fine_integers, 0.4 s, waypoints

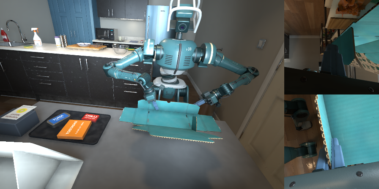R 368 -122 23, -2 44 -90, 100 0 -2, 3. L 335 122 46, 16 -81 -56, 97 3 23, 0. Base. Camera 1087 -168 477, -89 -7 -46, -10 99 5
36791,-12157,2324,-19683,-19492,-4352,271,33476,12200,4610,16490,15156,-6182,0,0,0,0

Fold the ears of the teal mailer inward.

36894,-12184,2131,-19631,-19573,-4147,0,40641,10914,3610,16523,15219,-6164,0,-12,-9,-1
